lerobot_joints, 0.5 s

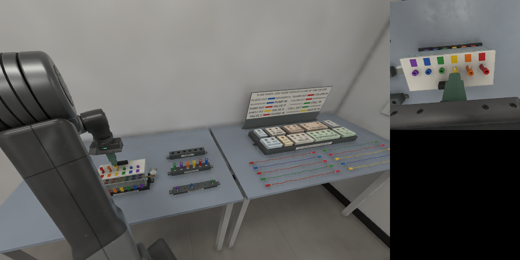R joints 5 26 90 0 63 25, 501 -103 188, 0 0 -100, 50 87 0, 0. Torso joints 431. Base. Camera -103 -60 691, 62 -55 -56, -67 -74 0
{"j1.pos": 4.9, "j2.pos": 26.5, "j3.pos": 90.2, "j4.pos": 0.2, "j5.pos": 63.2, "j6.pos": 24.9, "grip.pos": 0, "t1.pos": 431.0, "forward.pos": 0.0, "left.pos": 0.0, "turn_left.pos": 0.0}

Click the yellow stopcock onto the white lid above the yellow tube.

{"j1.pos": 4.9, "j2.pos": 27.6, "j3.pos": 91.2, "j4.pos": 0.2, "j5.pos": 61.1, "j6.pos": 24.9, "grip.pos": 0, "t1.pos": 431.0, "forward.pos": 0.0, "left.pos": 0.0, "turn_left.pos": 0.0}
